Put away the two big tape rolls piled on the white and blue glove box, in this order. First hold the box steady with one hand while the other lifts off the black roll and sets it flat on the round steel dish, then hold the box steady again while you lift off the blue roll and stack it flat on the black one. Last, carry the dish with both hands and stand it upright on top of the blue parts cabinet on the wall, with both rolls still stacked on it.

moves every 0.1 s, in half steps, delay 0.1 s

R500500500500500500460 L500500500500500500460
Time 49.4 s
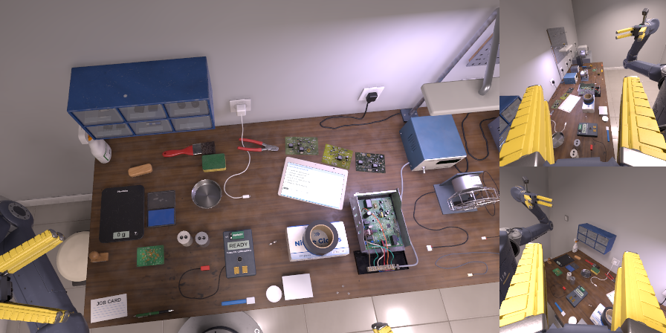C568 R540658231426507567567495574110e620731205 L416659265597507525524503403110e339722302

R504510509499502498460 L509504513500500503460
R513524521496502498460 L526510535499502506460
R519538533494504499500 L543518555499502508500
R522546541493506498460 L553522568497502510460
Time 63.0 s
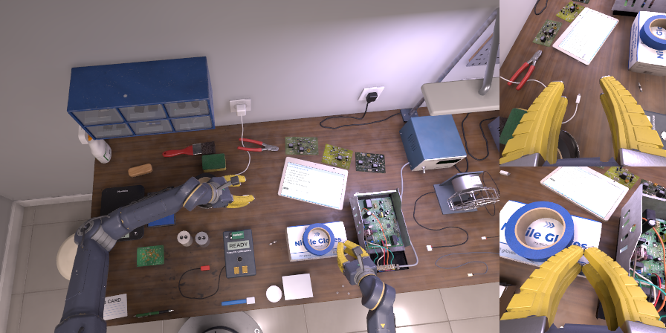C568 R583808300481567572597500525000e593791174 L498789345568569525537498407055e379773303

L596502452501518502500
L596500452501516502500
L594500453501516502500
L596500452500518503500
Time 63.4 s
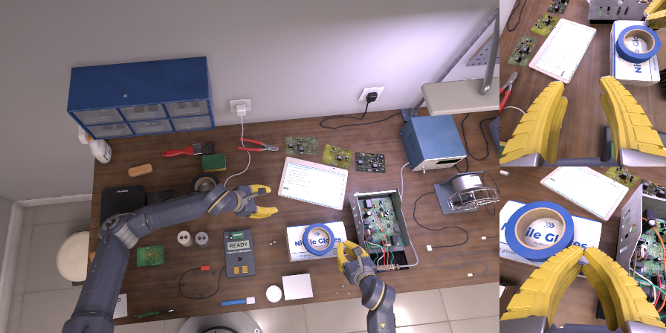C568 R583808300481567572597500525000e593791174 L516790336569570518527498404055e397774306

L594500453500516503500
L593500454501516502500
L581500458501514502500
L570500463501512502500
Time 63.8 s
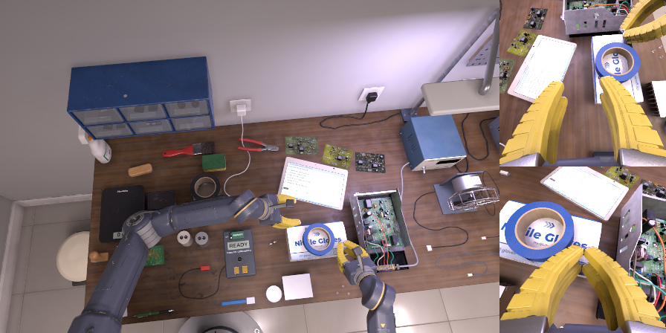C568 R583808300481567572597500525000e593791174 L539789324570571509513499401055e416772307

L555498474501510502500
L543500478501508502500e543500491
L523500488500504500500e524504492
hold
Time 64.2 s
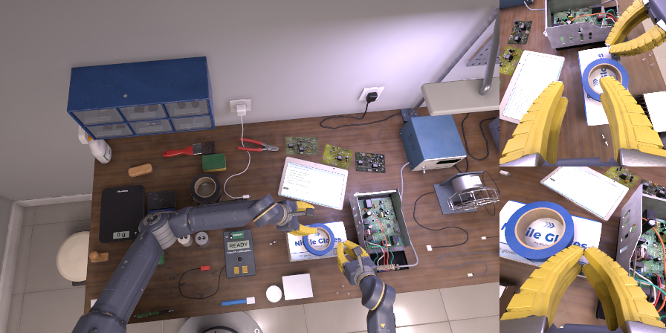C568 R583808300481567572597500525000e593791174 L552789318569572504505500400055e428770306

hold
hold
L516518501
L531536502
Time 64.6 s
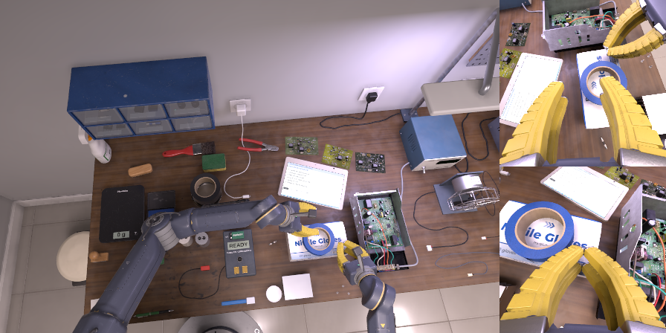C568 R583808300481567572597500525000e593791174 L553790318569572503505500400055e429771306

L538546502
L534546502
L526542501
L517540500
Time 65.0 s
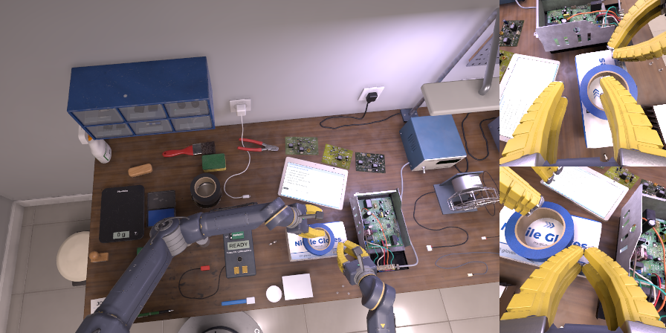C568 R583808300481567572597500525000e593791174 L561799318569572503505500400055e436773302

L510538500
L507534500
L503520500
L501508502
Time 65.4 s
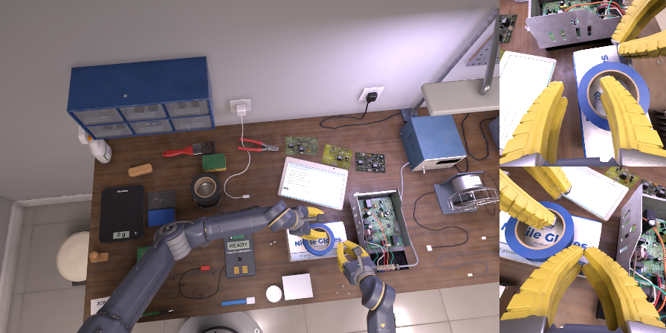C568 R583808300481567572597500525000e593791174 L563807318569572503505500400055e438776299

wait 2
L500500500500500500460
L500500500500500500460
L500500500500500500460
hold
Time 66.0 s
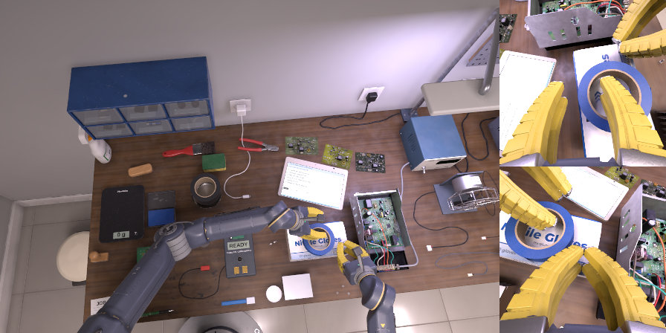C568 R583808300481567572597500525000e593791174 L563807318569572503505500400055e438777299

L500500500500500500460
L500500500500500500460
L500500500500500500468
hold
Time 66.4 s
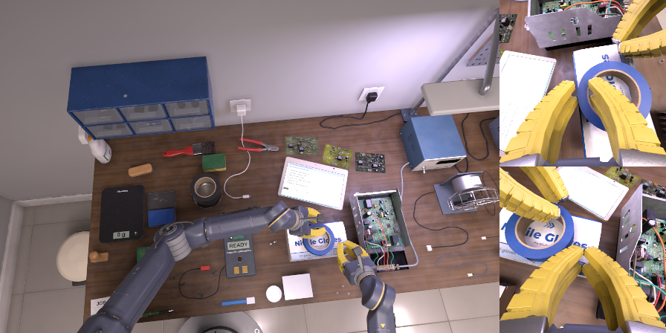C568 R583808300481567572597500526000e593791174 L563807318569572503505500400017e438777299

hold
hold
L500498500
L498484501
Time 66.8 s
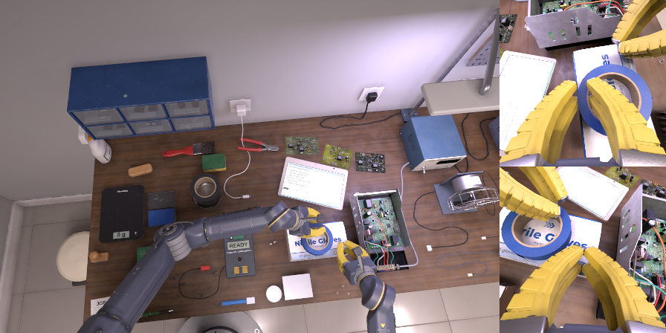C568 R583808300481567572597500525000e593791174 L563807318569572503505500400013e438777299

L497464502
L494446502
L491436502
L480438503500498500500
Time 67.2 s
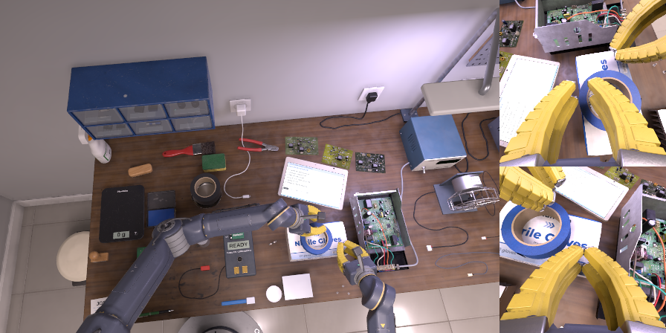C568 R583808300481567572597500526000e593791174 L562799318569572504505500400017e437774301

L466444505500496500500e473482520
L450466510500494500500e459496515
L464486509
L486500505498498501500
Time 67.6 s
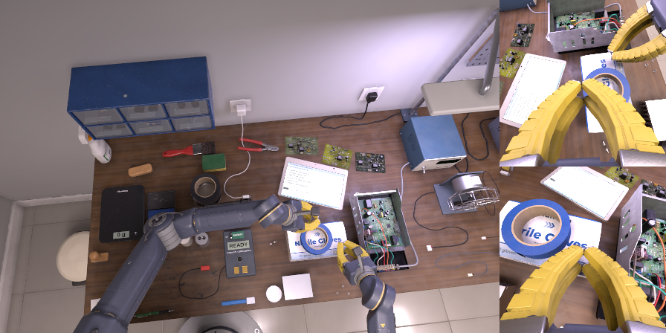C568 R583808300481567572597500526000e593791174 L553789320569572506508501400000e431770306

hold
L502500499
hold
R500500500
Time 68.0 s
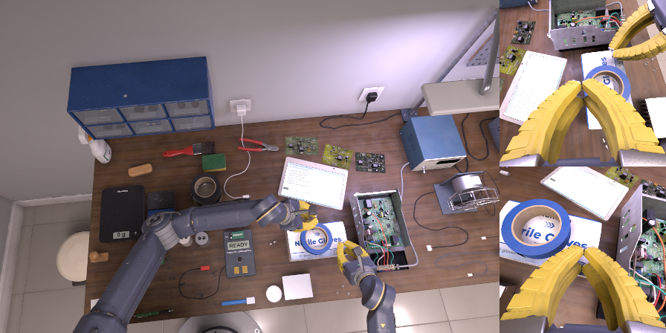C568 R583808300481567572597500525000e593791174 L553789320569572506509500400000e430770306

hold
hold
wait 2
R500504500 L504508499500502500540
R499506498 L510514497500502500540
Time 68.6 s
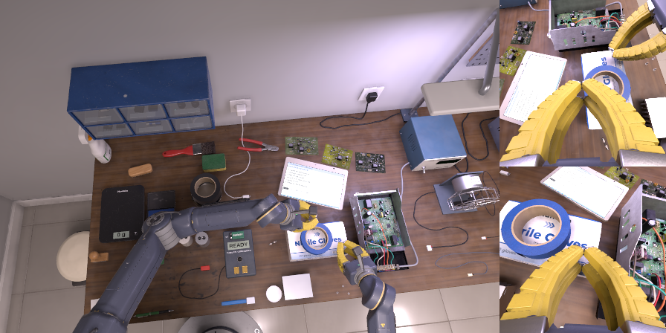C568 R583808300481567572597500525000e593791174 L553789320569572506509500400000e430770306

L515520497500504500540
L515520497500504500540
L515522497500504500540
L516524498502502499540
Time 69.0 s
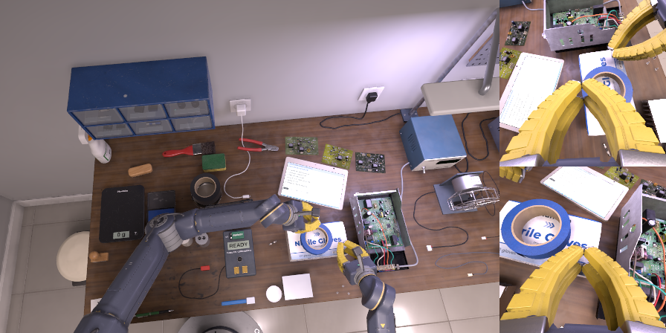C568 R583808300481567572597500525000e593791174 L556793319569572504506500400000e432771305

L516526498502502499540
L516528498500500500540
L514526499500500500540
L510526500500500500530
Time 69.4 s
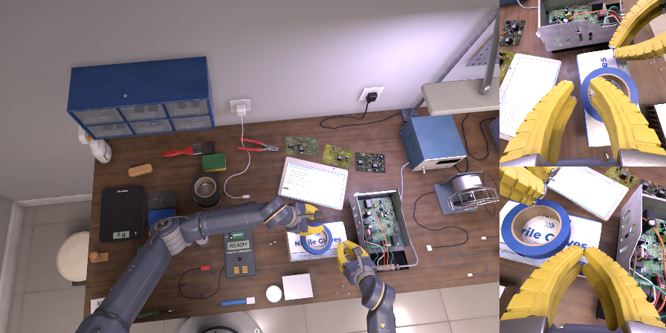C568 R583808300481567572597500525000e593791174 L559798319569572503505500400024e435773303

L506526501
L503524500
L502520499
L500520500
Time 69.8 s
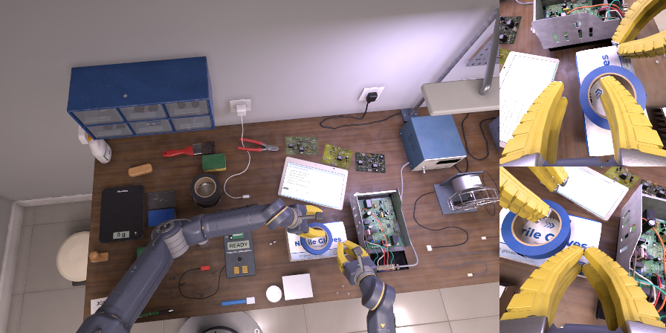C568 R583808300481567572597500525000e593791174 L561804319569572503505500400055e436775301

L500518500
L500514500
hold
hold
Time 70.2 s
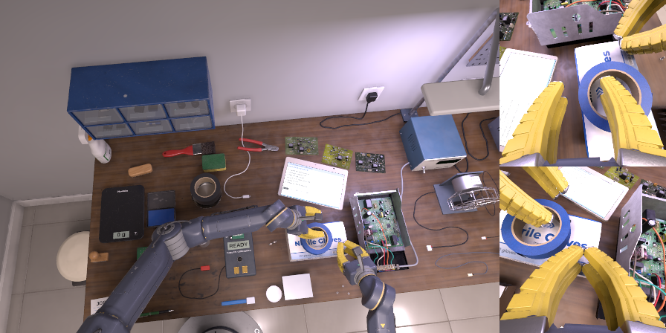C568 R583808300481567572597500525000e593791174 L561807319569572503505500400055e436777300

hold
L500500500500500500460
L500500500500500500460
L500500500500500500460
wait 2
L500500500500500500460
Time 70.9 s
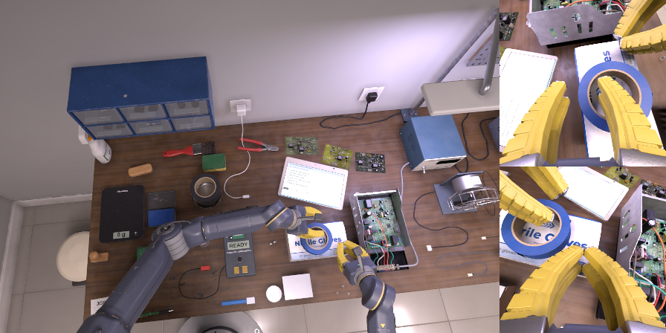C568 R583808300481567572597500525000e593791174 L561807319569572503505500400042e436777299

L500500500500500500464
hold
hold
hold
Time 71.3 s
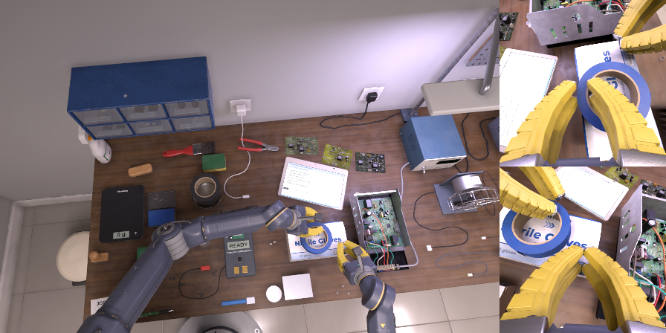C568 R583808300481567572597500525000e593791174 L561807319569572503505500400015e436777300

L500492500
L498474501
L496450501
L492434503
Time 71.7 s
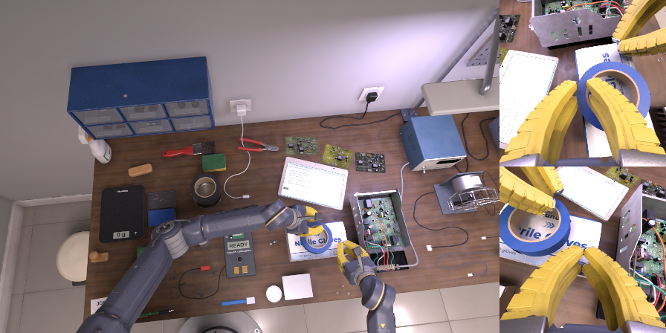C568 R583808300481567572597500525000e593791174 L560803319569572504505500400013e436776300

L481434504500498500500e487476522
L466438508500496500500
L443456510497492500500
L419478515497488500500
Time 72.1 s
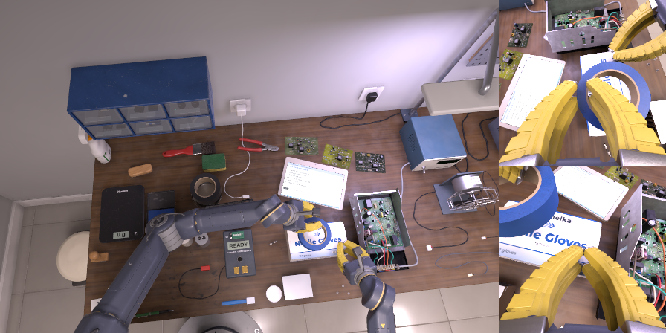C568 R583808300481567572597500525000e593791174 L555790320569572506507501400013e433771305

L401496518500486500500
L395504520500484500500
L391506521498484501500
L391506521498484501500e398516490
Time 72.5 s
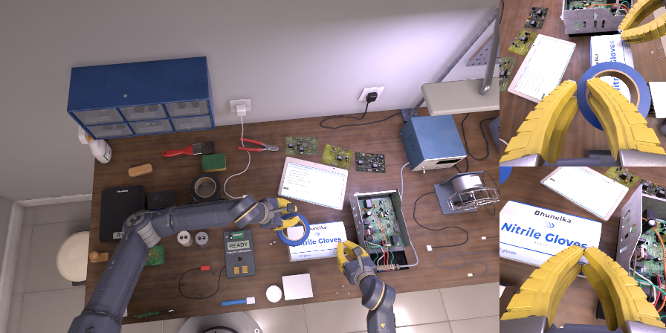C568 R583808300481567572597500525000e593791174 L534789324569572513518500402013e414772307

L390506519500482500500
L391508521500482500500
L389508522498484501500
L389506522498484501500
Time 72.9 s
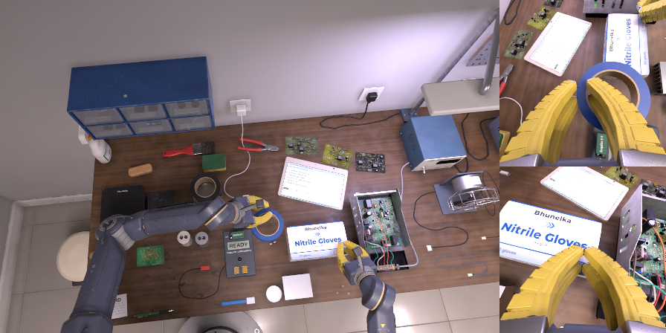C568 R583808300481567572597500525000e593791174 L510790328566572522531500405013e392774305

L390506519500482500500
L391506521500482500500
L391506521500484500500
L391506518498484501500
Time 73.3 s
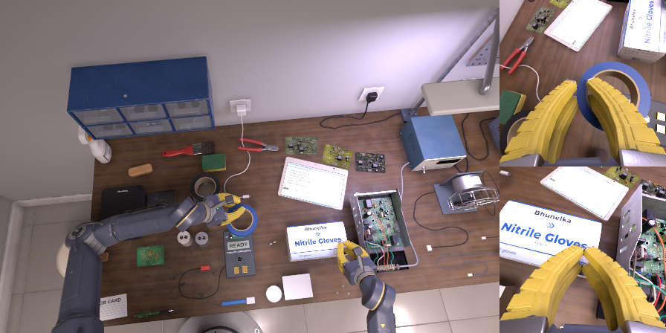C568 R583808300481567572597500525000e593791174 L486791332563572530543500410013e371773299

L391506518498482501500
L394506521500482500500
L400506519500484500500
L410504516500486500500
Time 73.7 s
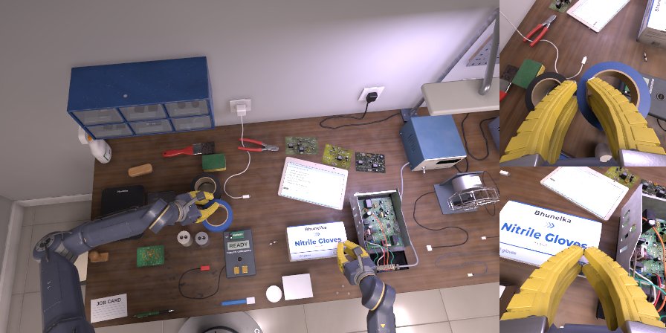C568 R583808300481567572597500525000e593791174 L463792336559572537554500416013e350769290

L428504513500488500500
L441504511500490500500
L460502507
L482500503
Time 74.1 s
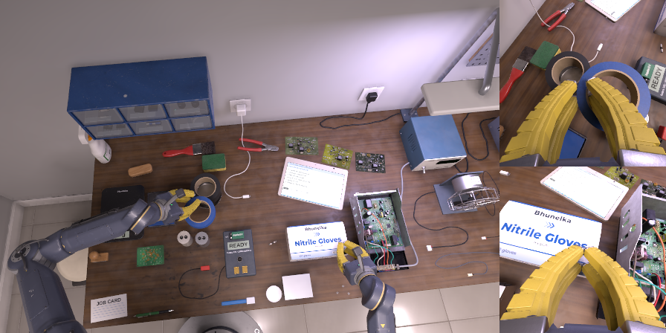C568 R583808300481567572597500525000e593791174 L449793338556572542560500420013e337763283

hold
hold
hold
L505500526501500502500
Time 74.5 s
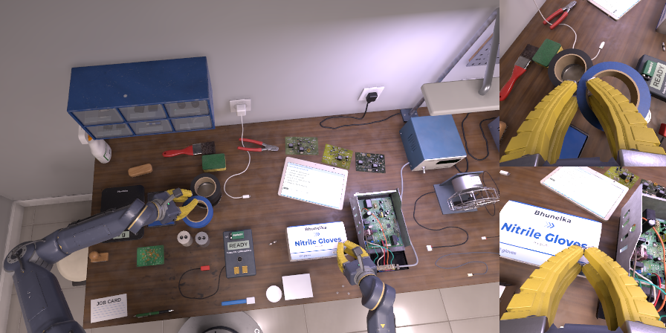C568 R583808300481567572597500525000e593791174 L447793339556572542560500420013e335762282

L509500553
L513498572
L513496582501498502500
L515498584502498503500
